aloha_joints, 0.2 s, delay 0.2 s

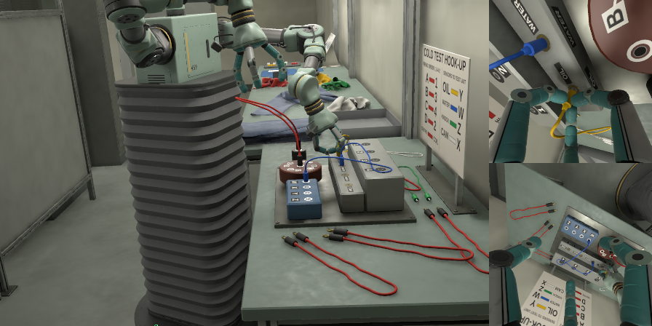R joints 127 54 -113 116 128 -99 -21, 476 -291 366, 26 -4 -97, -32 94 -13, 100, tips 0 -58 147, 50 29 147, -50 29 146. L joints 86 9 -114 90 87 -89 141, 564 43 91, 39 18 -90, -83 -37 -43, 9, tips 0 10 129, 13 -6 132, -12 -6 132. Torso joints 455. Base. Camera 1077 -1469 561, -47 83 -29, 88 47 -8
[1.508, 0.157, -1.995, 1.563, 1.517, -1.545, 2.465, 0.06, 0.000, 0.010, 0.129, 0.013, -0.006, 0.132, -0.012, -0.006, 0.132, 2.219, 0.950, -1.971, 2.025, 2.242, -1.731, -0.372, 0.70, 0.000, -0.058, 0.147, 0.050, 0.029, 0.147, -0.050, 0.029, 0.146, 0.455, 0.000, 0.000, 0.000]

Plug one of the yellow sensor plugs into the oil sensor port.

[1.487, 0.187, -1.921, 1.465, 1.676, -1.485, 2.247, 0.00, 0.000, 0.007, 0.127, 0.001, 0.000, 0.123, 0.000, 0.000, 0.123, 2.219, 0.950, -1.971, 2.023, 2.242, -1.732, -0.374, 0.71, 0.000, -0.058, 0.147, 0.050, 0.029, 0.147, -0.050, 0.029, 0.146, 0.455, 0.000, 0.000, 0.000]
